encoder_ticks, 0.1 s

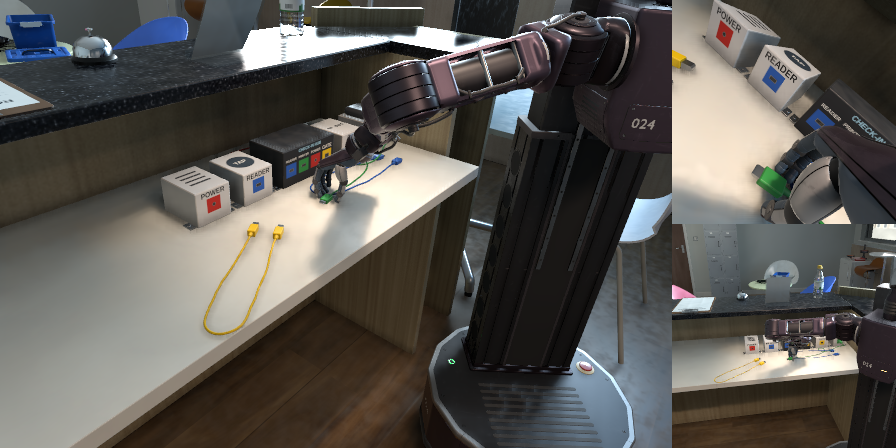R joints 76 60 135 118 -24 -62 -86, -50 -547 763, 9 -6 -99, -46 -89 1, 27, tips 12 19 105, 18 59 105, 3 58 105, -10 59 102, -23 61 92. Torso joints 602. Base. Camera 913 -531 1257, -86 0 -51, -2 100 4
2918,2726,3587,3387,1778,1347,1069,27,12,19,105,18,59,105,3,58,105,-10,59,102,-23,61,92,602,0,0,2048

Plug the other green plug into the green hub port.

2907,2735,3597,3383,1776,1331,1052,26,13,19,105,18,58,105,3,58,105,-10,60,102,-23,61,92,602,0,0,2048
